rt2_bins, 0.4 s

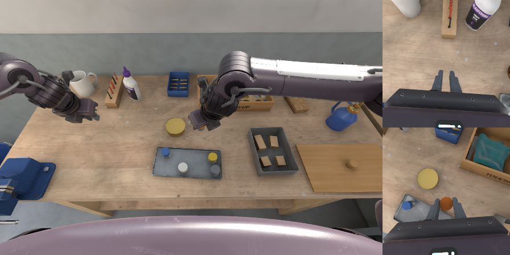R 477 -34 113, 34 17 -93, 45 -89 0, 31. L 509 361 105, 33 -1 -94, -1 -100 0, 16. Base. Head 0 56. Camera 127 2 610, 56 0 -83, 0 -100 0

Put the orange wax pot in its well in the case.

0 174 80 131 128 128 101 195 128 128 128 128 128 128 219 128 128 128 128 128
